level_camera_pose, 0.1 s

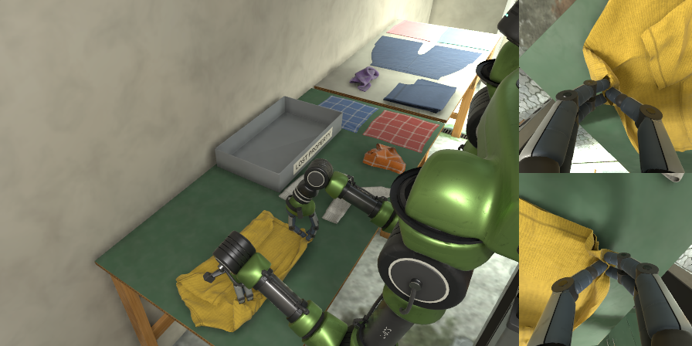R 108 964 886, 17 98 -12, 98 -18 -9, 0, tips 0 -6 145, 12 6 146, -12 6 146. L -81 927 639, 12 99 -9, -32 12 94, 0, tips 0 8 144, 12 -3 146, -12 -3 146. Base. Camera 1004, -3 62 78, 100 4 0
R527741471517598488598482491000t500500500i500500500m500500500 L480732410512599491468512594000t500500500i500500500m500500500 B500500500

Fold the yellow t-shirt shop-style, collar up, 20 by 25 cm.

R525741473524596483597475494000t500530481i500476488m500476487 L473732415517598488469517594000t500473483i500523488m500521488
